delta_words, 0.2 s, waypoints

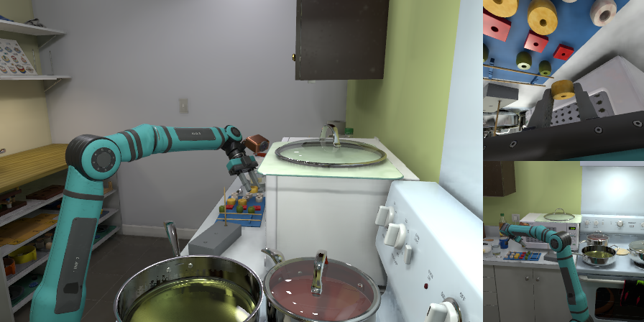R 36 395 1240, 40 75 -53, 80 0 60, 33. Base. Camera 491, 0 23 97, 100 2 0

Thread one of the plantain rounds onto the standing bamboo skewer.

R left 22 up 33 near 51 ccw 9 close 2 B500500500
